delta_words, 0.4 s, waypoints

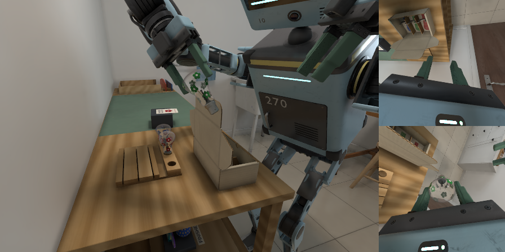R 13 62 419, 53 79 -30, 69 -61 -39, 59. L 216 32 333, -46 88 9, -9 5 -99, 44. Base. Camera 375, 0 38 93, 100 0 0

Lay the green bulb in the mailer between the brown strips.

R right 88 up 26 near 17 tipnear 3 ccw 7 tipright 14 close 3 L right 1 away 44 tipnear 2 cw 11 tipleft 7
